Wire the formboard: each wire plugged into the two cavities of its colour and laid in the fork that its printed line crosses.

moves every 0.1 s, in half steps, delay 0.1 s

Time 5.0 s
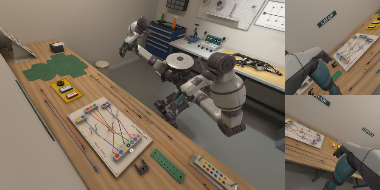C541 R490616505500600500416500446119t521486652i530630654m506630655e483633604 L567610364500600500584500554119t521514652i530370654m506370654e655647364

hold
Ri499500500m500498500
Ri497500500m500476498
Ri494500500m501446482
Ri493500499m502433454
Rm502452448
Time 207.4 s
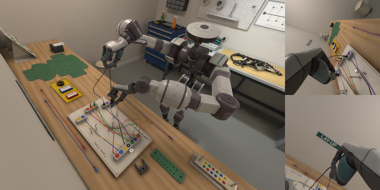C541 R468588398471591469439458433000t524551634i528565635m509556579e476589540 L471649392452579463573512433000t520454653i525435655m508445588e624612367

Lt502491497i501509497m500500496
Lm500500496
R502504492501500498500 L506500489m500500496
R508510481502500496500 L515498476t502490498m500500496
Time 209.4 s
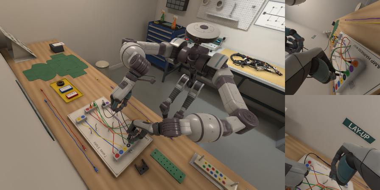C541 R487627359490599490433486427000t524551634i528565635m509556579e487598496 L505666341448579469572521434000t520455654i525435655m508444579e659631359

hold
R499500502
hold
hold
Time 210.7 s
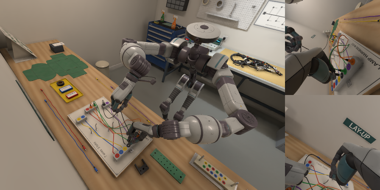C541 R487627359490599490433486427000t524551634i528565635m509556579e487598496 L504668340448580469572521434000t520455654i525435655m508444579e658633359

hold
L504504502
L505504503
L506504501
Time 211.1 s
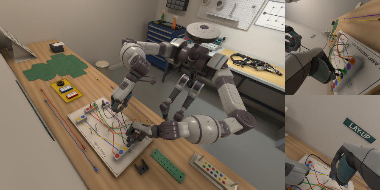C541 R487627359490599490433486427000t524551634i528565635m509556579e487598496 L504669340448580469572521434000t520455654i525435655m508444579e659634359

hold
hold
hold
hold
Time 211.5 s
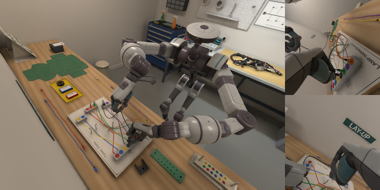C541 R488627359490599490433486427000t524551634i528565635m509556579e487598496 L505669340448579468572521434000t520455654i525435655m508444579e659634359

hold
L500506500502500501500
L501510498503500504500
L501514498t503488496i502511496
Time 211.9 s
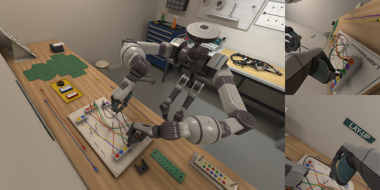C541 R488627359490599490433486427000t524551634i528565635m509556579e487598496 L505670340447579469572522434000t519454654i525434655m508444579e659635359

L502516496503500504500t503487496i502513495
L501516498t503485496i502515495
L502518496504500502500t503484495i502517494
L500520496504500502500t504483494i503519493
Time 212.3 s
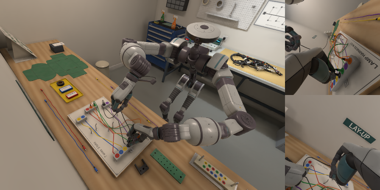C541 R488627360490599490433486427000t524551634i528565635m509556579e487598496 L505671340445578470571525434000t518453653i525434655m508444579e660637360

L500524496504500502500t505482494
Lt504487496i502514495e502506501
Lt504492498i501509497m500500502
Lt504493498m500501504
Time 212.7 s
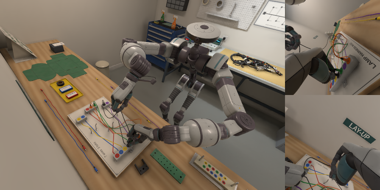C541 R488627360490599490433486427000t524551634i528565635m509556579e487598496 L505673340444578472571527434000t517452653i525434655m508444580e661638360

Lm500501505
Lm500501504
L502508496t505497499i501504498m500500504
L501502498t504505500i499495500m500500506
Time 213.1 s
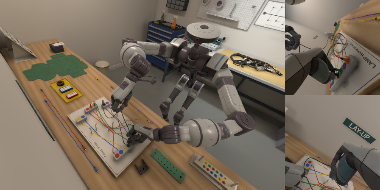C541 R488627360490599490433486427000t524551634i528565635m509556579e487598496 L505673340444578472571527434000t518453653i525433656m508446585e661638360

L501496498t504510500i499488499m500500507
L502490501t502511500i498487499m500500506
L502486501i499490499
L502486501t500503500i500496500
